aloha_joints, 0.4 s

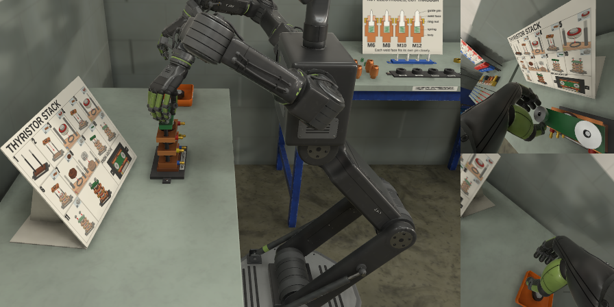R joints 125 78 -102 120 -97 78 -138, 432 -332 229, 0 1 -100, 100 1 0, 42, tips 15 18 124, 21 75 125, 4 75 125, -13 76 121, -27 78 109. L joints 125 12 -109 106 94 -99 130, 431 56 194, -4 4 -100, -70 -71 0, 35, tips 12 -23 124, 21 -72 126, 4 -72 125, -12 -73 122, -28 -75 110. Torso joints 358. Base. Camera 291 1220 755, -3 -86 -51, -100 3 2
[2.173, 0.205, -1.900, 1.842, 1.649, -1.723, 2.266, 0.36, 0.012, -0.023, 0.124, 0.021, -0.072, 0.126, 0.004, -0.072, 0.125, -0.012, -0.073, 0.122, -0.028, -0.075, 0.110, 2.186, 1.368, -1.783, 2.096, -1.689, 1.360, -2.405, 0.43, 0.015, 0.018, 0.124, 0.021, 0.075, 0.125, 0.004, 0.075, 0.125, -0.013, 0.076, 0.121, -0.027, 0.078, 0.109, 0.358, 0.000, 0.000, 0.000]

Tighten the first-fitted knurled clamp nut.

[2.170, 0.204, -1.901, 1.841, 1.646, -1.721, 2.265, 0.27, 0.015, -0.027, 0.124, 0.021, -0.066, 0.126, 0.004, -0.067, 0.125, -0.012, -0.067, 0.122, -0.028, -0.071, 0.110, 2.185, 1.369, -1.783, 2.096, -1.689, 1.359, -2.406, 0.44, 0.015, 0.018, 0.124, 0.021, 0.075, 0.125, 0.004, 0.075, 0.125, -0.013, 0.076, 0.121, -0.027, 0.078, 0.109, 0.358, 0.000, 0.000, 0.000]
